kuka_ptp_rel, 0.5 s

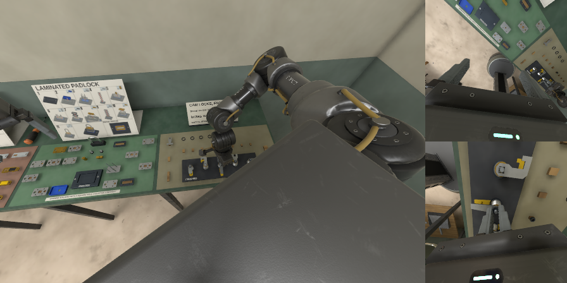R joints 74 38 -120 120 -60 -30 -93, 342 -259 54, 0 0 -100, 99 -16 0, 12. L joints 124 25 -121 96 -72 29 158, 549 228 406, 0 0 -100, 0 -100 0, 110. Torso joints 916. Head -36 58. Camera 106 -40 745, 43 -31 -85, -58 -81 0

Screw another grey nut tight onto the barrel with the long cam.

R: PTP_REL {A1 -1.65, A2 0.78, A3 2.70, A4 -0.23, A5 -1.88, A6 -0.14, A7 41.45}
R: GRIP(0.3)
